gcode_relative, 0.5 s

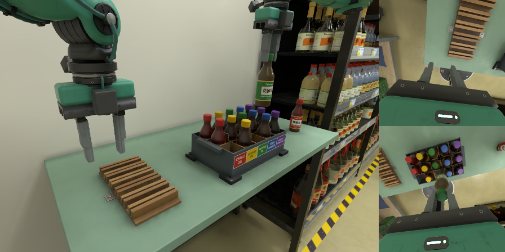R 400 -139 337, 0 0 -100, 0 -100 0, 26. L 367 340 182, 0 0 -100, 8 -100 0, 44. Base. Camera 7 407 353, 77 -53 -35, -56 -83 2

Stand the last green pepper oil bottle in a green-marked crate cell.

T1 G91 G1 X-1.6 Y9.7 Z-69.8 A0.0 B0.0 C0.0 S17.0
T2 G91 G1 X-0.2 Y-0.1 Z0.1
